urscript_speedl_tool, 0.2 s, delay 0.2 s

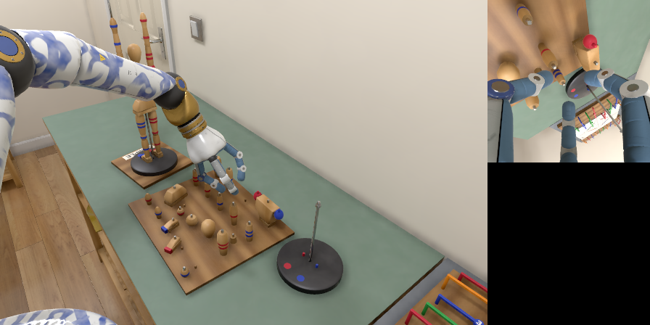R -33 493 638, 49 86 -13, 83 -51 -23, 43, tips 0 -29 146, 25 15 147, -26 15 147. Base. Camera 624, 0 56 83, 100 1 0

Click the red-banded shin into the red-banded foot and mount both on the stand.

speedl(in_tool([-0.007, -0.060, 0.095, 0.00, 0.00, 0.00]), a=5)
rq_move(193)
set_thumb([0.000, 0.015, 0.000])
set_index([-0.010, -0.010, 0.000])
set_middle([0.015, -0.005, 0.000])
set_base([0.000, 0.000, 0.00])
